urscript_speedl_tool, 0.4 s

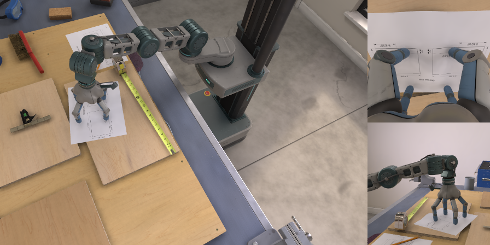R -301 973 622, -10 100 -2, -53 -7 -85, 126, tips 0 -71 157, 73 0 157, 0 73 157, -73 0 157. Camera 1037, 7 86 50, 100 -8 0

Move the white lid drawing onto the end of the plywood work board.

speedl(in_tool([0.018, -0.027, -0.016, 0.00, 0.00, 0.00]), a=5)
rq_move(49)
set_thumb([0.000, -0.006, 0.001])
set_index([0.000, 0.000, 0.000])
set_middle([0.000, 0.000, 0.000])
set_ring([0.000, 0.000, 0.000])
